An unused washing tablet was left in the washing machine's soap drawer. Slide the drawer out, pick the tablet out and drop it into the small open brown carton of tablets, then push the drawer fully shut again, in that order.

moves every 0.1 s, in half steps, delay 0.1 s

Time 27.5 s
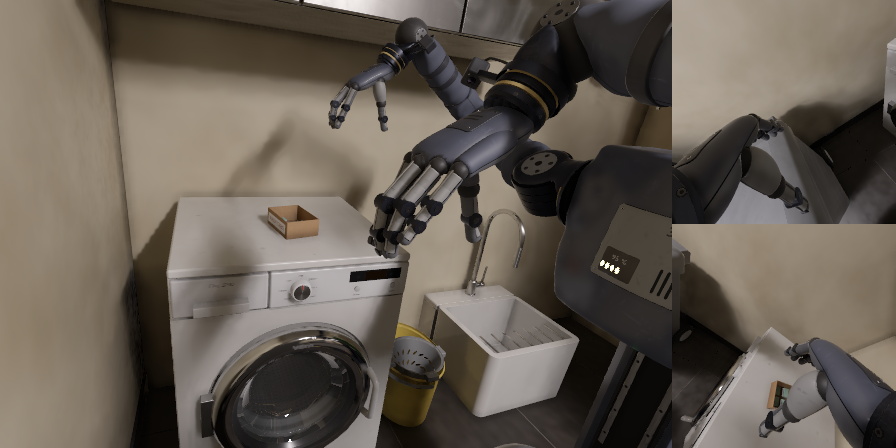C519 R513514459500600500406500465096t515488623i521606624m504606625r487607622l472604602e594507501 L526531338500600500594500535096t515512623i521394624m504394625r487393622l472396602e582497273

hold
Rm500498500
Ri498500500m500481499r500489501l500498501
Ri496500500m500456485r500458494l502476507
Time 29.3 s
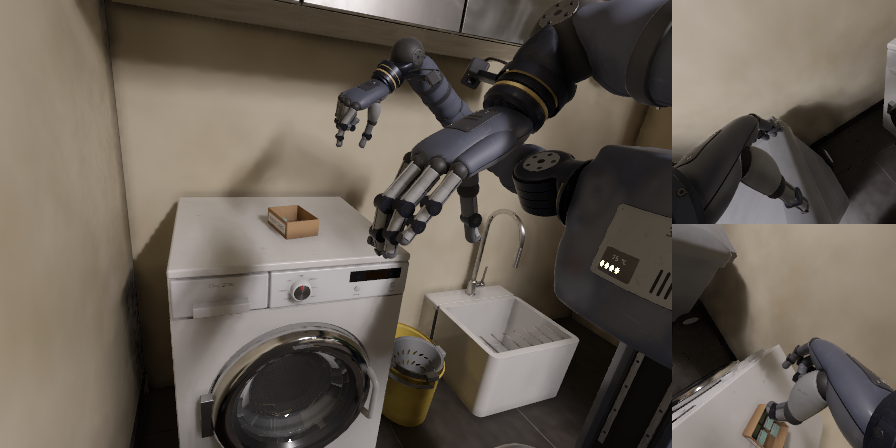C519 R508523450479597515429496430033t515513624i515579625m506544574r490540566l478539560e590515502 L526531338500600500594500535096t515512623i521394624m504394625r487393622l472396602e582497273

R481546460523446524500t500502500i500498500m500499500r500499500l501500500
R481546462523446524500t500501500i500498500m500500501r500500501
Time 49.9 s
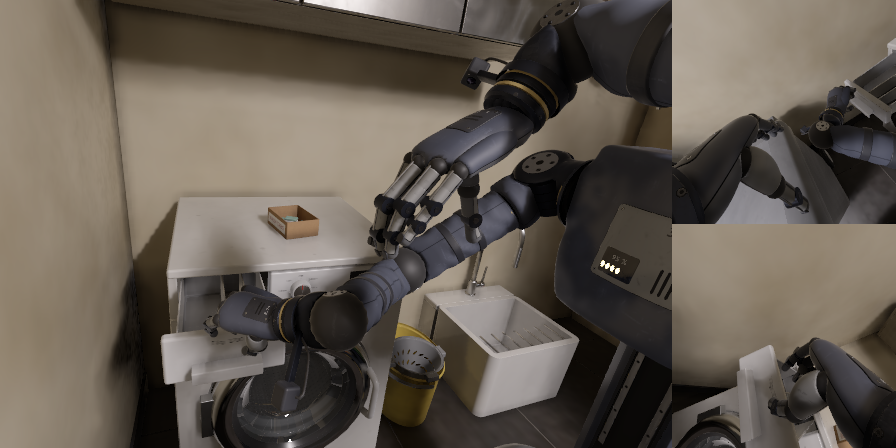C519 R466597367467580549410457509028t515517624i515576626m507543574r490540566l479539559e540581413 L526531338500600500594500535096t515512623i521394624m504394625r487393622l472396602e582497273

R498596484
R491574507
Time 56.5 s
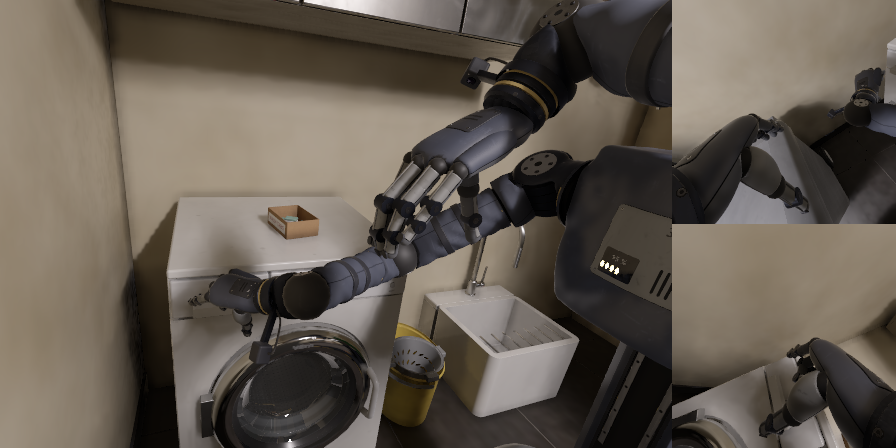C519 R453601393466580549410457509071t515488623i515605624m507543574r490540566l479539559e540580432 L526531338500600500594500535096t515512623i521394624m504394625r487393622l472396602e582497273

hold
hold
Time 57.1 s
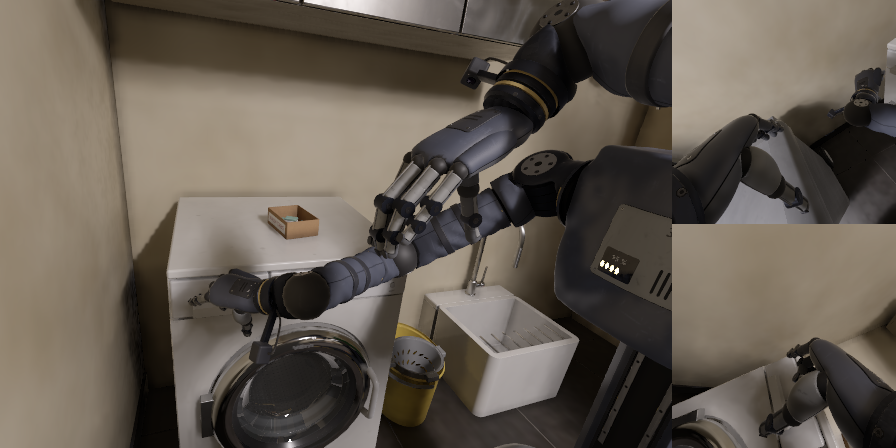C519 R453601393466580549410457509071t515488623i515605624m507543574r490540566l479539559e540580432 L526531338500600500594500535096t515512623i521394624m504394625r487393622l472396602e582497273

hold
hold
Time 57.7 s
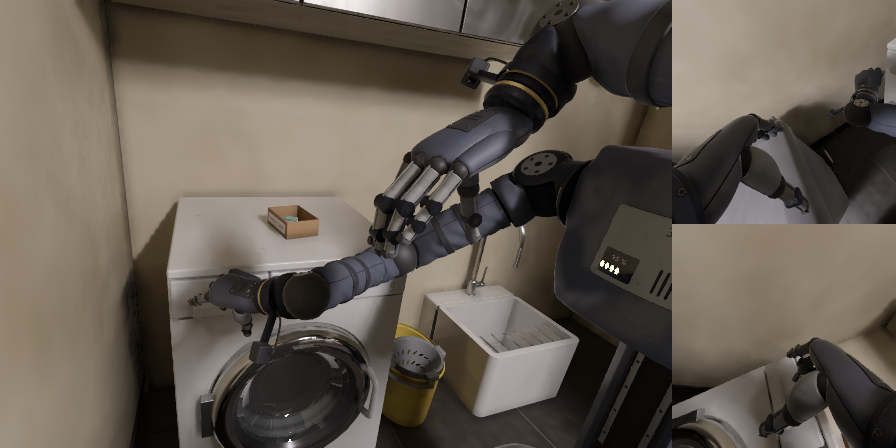C519 R453601393466580549410457509071t515488623i515605624m507543574r490540566l479539559e540580432 L526531338500600500594500535096t515512623i521394624m504394625r487393622l472396602e582497273

hold
hold
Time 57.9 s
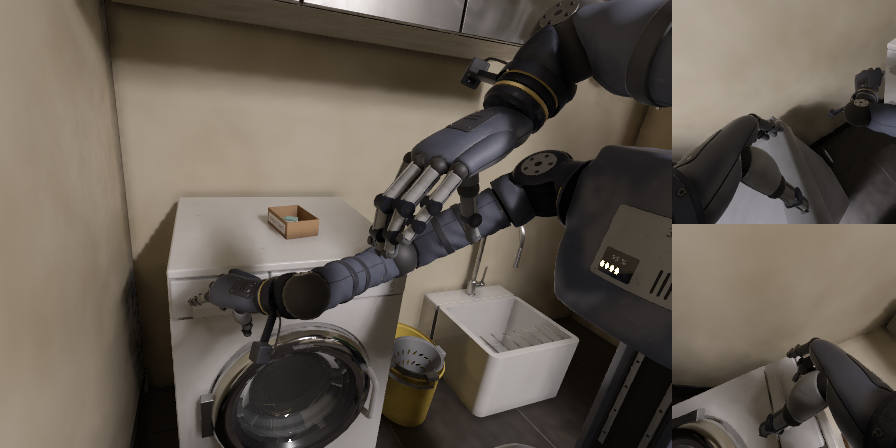C519 R453601393466580549410457509071t515488623i515605624m507543574r490540566l479539559e540580432 L526531338500600500594500535096t515512623i521394624m504394625r487393622l472396602e582497273

done
